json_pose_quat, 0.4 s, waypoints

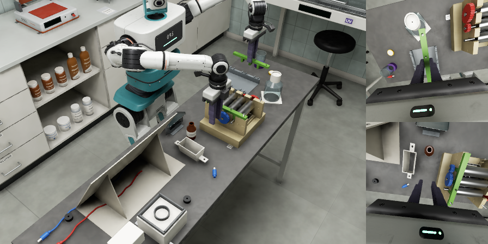R 521 -199 168, 0 0 -100, 5 100 0, 30. L 449 252 196, 0 1 -100, -8 -100 -1, 17. Base. Camera 1046 -1166 1122, -43 61 -66, 82 58 0
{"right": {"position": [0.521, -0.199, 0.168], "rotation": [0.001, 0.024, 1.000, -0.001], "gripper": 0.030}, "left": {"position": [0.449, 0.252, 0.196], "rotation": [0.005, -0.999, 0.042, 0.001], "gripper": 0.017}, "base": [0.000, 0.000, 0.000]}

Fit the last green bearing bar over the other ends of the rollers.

{"right": {"rotation": [0.001, 0.024, 1.000, 0.000]}, "left": {"position": [0.500, 0.111, 0.219], "rotation": [0.001, -1.000, 0.029, 0.000], "gripper": 0.000}}
